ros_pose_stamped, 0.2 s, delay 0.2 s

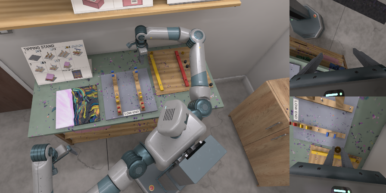R 605 -236 192, -1 0 -100, 93 -38 -1, 25. L 343 524 163, 0 0 -100, 0 100 0, 128. Base. Camera -43 283 1228, 35 -30 -89, -63 -77 1
right_pose: {position: {x: 0.6046, y: -0.2360, z: 0.1919}, orientation: {x: -0.829, y: -0.559, z: 0.004, w: 0.002}}
right_gripper: {position: 0.0251}
left_pose: {position: {x: 0.3429, y: 0.5243, z: 0.1634}, orientation: {x: 0.000, y: -1.000, z: 0.000, w: 0.001}}
left_gripper: {position: 0.1280}
base: {forward: 0.0000, left: 0.0000, turn_left: 0.000}

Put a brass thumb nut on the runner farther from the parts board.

right_pose: {position: {x: 0.6689, y: -0.1394, z: 0.1853}, orientation: {x: -0.832, y: -0.555, z: 0.001, w: -0.002}}
right_gripper: {position: 0.0000}
